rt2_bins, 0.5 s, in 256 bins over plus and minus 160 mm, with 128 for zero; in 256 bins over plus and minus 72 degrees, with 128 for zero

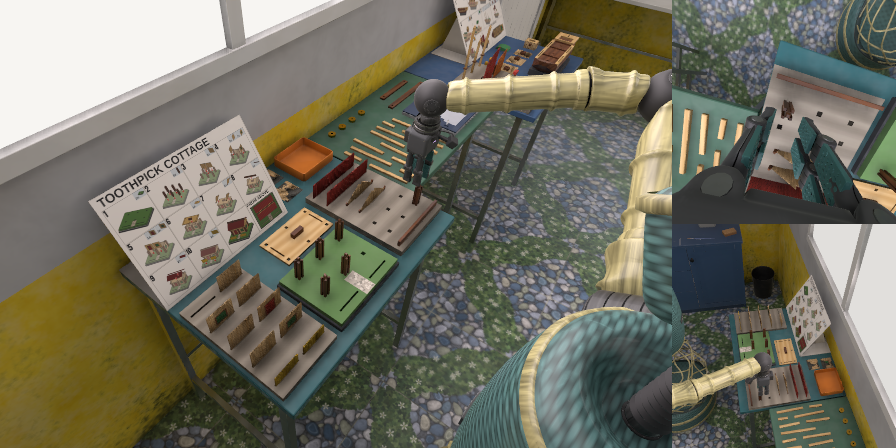R 641 -480 124, 0 0 -100, -9 100 0, 32. Camera 193 370 890, 45 -52 -72, -74 -68 3

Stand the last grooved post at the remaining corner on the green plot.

0 128 128 123 128 128 128 181
